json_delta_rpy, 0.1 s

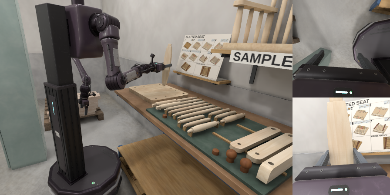R 580 -313 999, 94 -31 10, -31 -95 -2, 73. L 188 269 574, -1 23 -97, -29 -93 -22, 110. Base. Camera -567 -951 1162, 77 55 -32, 59 -80 3

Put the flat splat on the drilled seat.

{"right": {"position": {"x": 4.0, "y": -4.8, "z": -2.4}, "rotation": {"roll": -0.7, "pitch": -1.0, "yaw": -1.0}, "grip": 0.57}}
